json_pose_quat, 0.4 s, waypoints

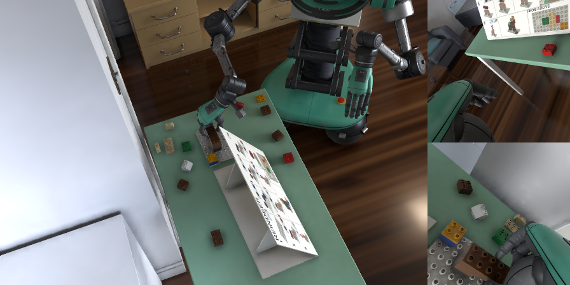R 719 -302 68, 0 0 -100, 60 -80 0, 20, tips 15 22 124, 15 70 125, 6 45 63, -10 42 56, -22 41 51. L 544 155 151, 0 0 -100, -100 0 0, 96, tips 15 12 123, 21 -106 124, 4 -106 125, -13 -107 122, -28 -104 102. Base. Camera 1627 89 1546, -49 -21 -84, -27 96 -8
{"right": {"position": [0.719, -0.302, 0.068], "rotation": [0.001, -0.949, -0.315, -0.002], "gripper": 0.020, "thumb": [0.015, 0.022, 0.124], "index": [0.015, 0.070, 0.125], "middle": [0.006, 0.045, 0.063], "ring": [-0.010, 0.042, 0.056], "little": [-0.022, 0.041, 0.051]}, "left": {"position": [0.544, 0.155, 0.151], "rotation": [0.000, 0.707, -0.707, 0.000], "gripper": 0.096, "thumb": [0.015, 0.012, 0.123], "index": [0.021, -0.106, 0.124], "middle": [0.004, -0.106, 0.125], "ring": [-0.013, -0.107, 0.122], "little": [-0.028, -0.104, 0.102]}, "base": [0.000, 0.000, 0.000]}

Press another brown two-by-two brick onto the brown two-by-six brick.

{"right": {"position": [0.663, -0.327, 0.091], "rotation": [0.000, -0.951, -0.309, -0.003], "gripper": 0.030, "thumb": [0.015, 0.016, 0.124], "index": [0.015, 0.077, 0.125], "middle": [0.006, 0.044, 0.073], "ring": [-0.010, 0.040, 0.062], "little": [-0.021, 0.038, 0.057]}, "left": {"position": [0.544, 0.156, 0.150]}}
